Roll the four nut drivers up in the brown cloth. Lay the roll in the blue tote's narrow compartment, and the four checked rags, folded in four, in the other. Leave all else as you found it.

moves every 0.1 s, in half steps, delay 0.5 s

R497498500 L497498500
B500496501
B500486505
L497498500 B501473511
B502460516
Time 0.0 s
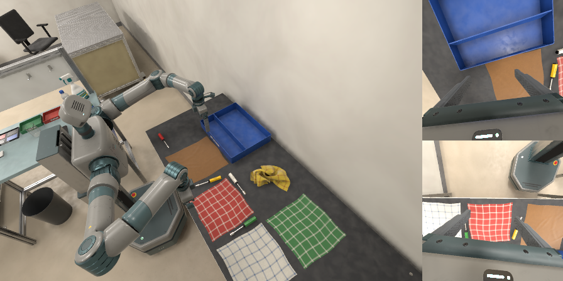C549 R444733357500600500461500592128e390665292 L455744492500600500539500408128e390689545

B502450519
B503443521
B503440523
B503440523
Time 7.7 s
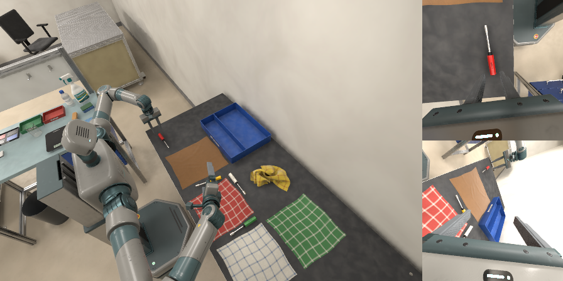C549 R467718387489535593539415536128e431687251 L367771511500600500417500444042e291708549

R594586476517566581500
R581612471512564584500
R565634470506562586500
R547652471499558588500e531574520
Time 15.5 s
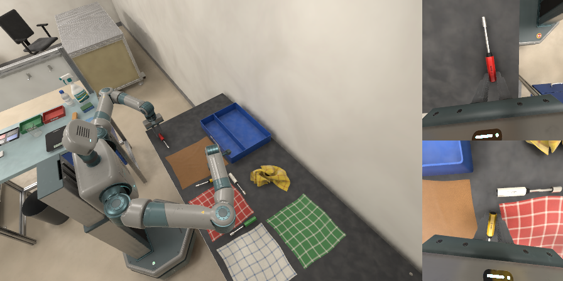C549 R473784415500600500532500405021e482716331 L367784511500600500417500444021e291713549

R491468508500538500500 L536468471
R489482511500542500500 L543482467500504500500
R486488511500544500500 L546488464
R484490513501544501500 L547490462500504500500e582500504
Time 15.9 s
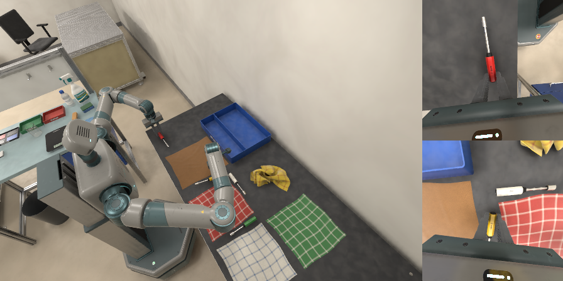C549 R473778416500600500526500403021e482712331 L369778510500600500417500444021e293711549

R484490513501544501500 L549490461e579494504
R483492514500544500500 L549492461500504500500e579500501
R483494517500544500500 L550494460e583500497
R481494518500544500500 L554494458e586504494
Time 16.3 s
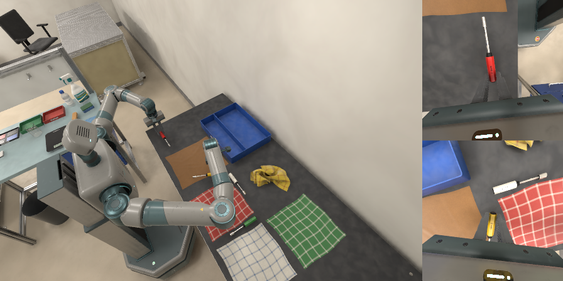C549 R471774418500600500502500400021e482710334 L376773505500600500416500446021e304711551

R480496517500544500500 L556496457500502497500
R480496517500544500500 L559496454
R477496520500544500500 L561496451
R476498521500544500500 L566496447500502500500
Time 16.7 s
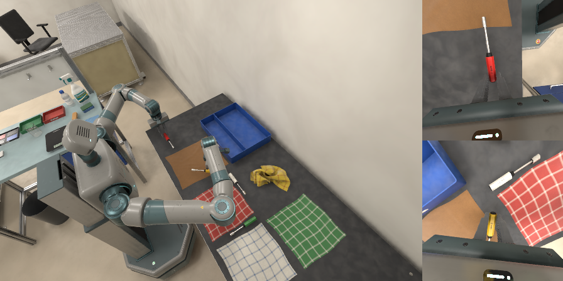C549 R468773420500600500476500403021e483709337 L384772499500600500415499448021e318711551

R476498524501544501500 L571496444
R473500527501544501500 L576500437
R470502529501544501500 L579502432
R469506531500542500500 L580506427
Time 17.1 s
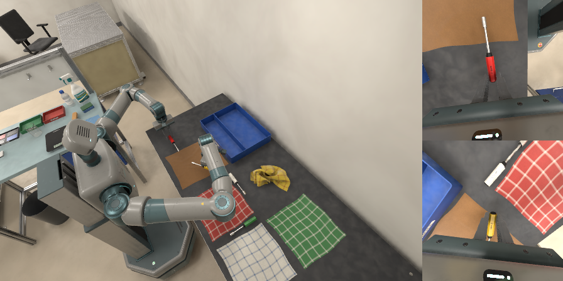C549 R465772424500600500451500413021e483709341 L394772491500600500414500448021e333711550

R466512531500540500500 L581510429
R464518529500534500500 L580518433
R463526528500528500500e495512538 L577526442e583512453
R470528518500518500500 L556530460e556512465
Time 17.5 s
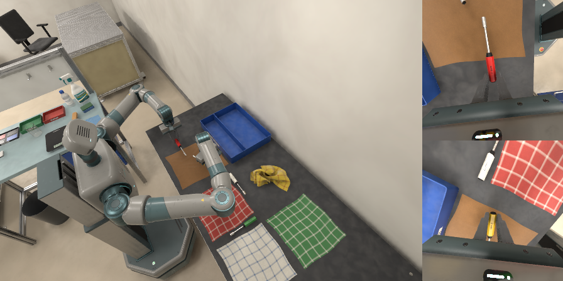C549 R461772428500600500430500429021e483710347 L408772482500600500414500449021e352712545

R479530510 L533530479e529514481
R487528501 L514528495e509522492
R490528501 L506528497
R492524500 L504524499
